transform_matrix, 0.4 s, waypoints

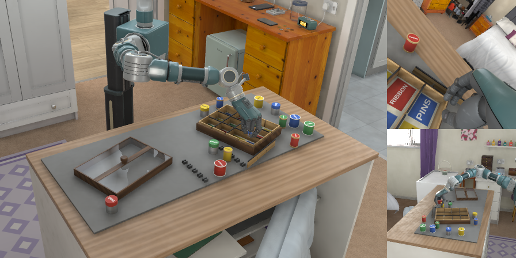R 669 -251 1035, 2 -1 -100, 98 -21 2, 14, tips 15 33 124, 24 61 125, 7 61 125, -10 41 64, -22 39 59. Base. Camera 1087 -1645 1913, -36 78 -52, 90 44 4
matrix: 0.208 0.978 0.022 0.669 0.978 -0.208 -0.009 -0.251 -0.005 0.023 -1.000 1.035; gripper: 0.014; thumb: 0.015 0.033 0.124; index: 0.024 0.061 0.125; middle: 0.007 0.061 0.125; ring: -0.010 0.041 0.064; little: -0.022 0.039 0.059
base: 0.000 0.000 0.000

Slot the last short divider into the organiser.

matrix: 0.208 0.978 -0.005 0.718 0.978 -0.208 -0.007 -0.320 -0.008 -0.003 -1.000 1.031; thumb: 0.015 0.032 0.124; ring: -0.010 0.040 0.066; little: -0.021 0.039 0.059
